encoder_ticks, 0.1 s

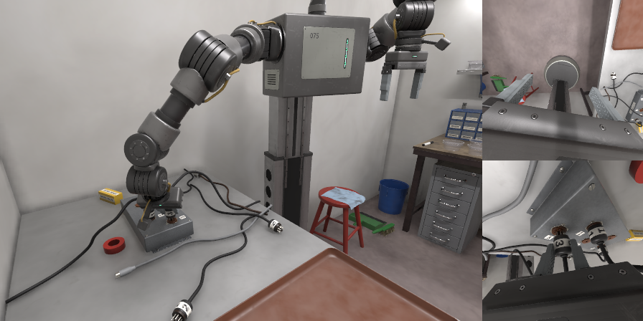R joints 82 35 148 73 31 48 -8, 226 -608 893, -62 22 -75, -34 -94 1, 30. L joints 128 10 -112 128 -56 21 -153, 379 77 1209, 0 0 -100, 0 -100 0, 110. Torso joints 892. Base. Camera 955 -633 1283, -89 32 -32, 34 94 -2
2976,2448,3730,2877,2402,2590,1957,30,3502,2159,779,3503,1412,2286,311,110,892,0,0,2048

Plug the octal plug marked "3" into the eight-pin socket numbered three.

2963,2450,3732,2862,2415,2591,1969,0,3502,2158,779,3502,1412,2287,312,110,892,0,0,2048
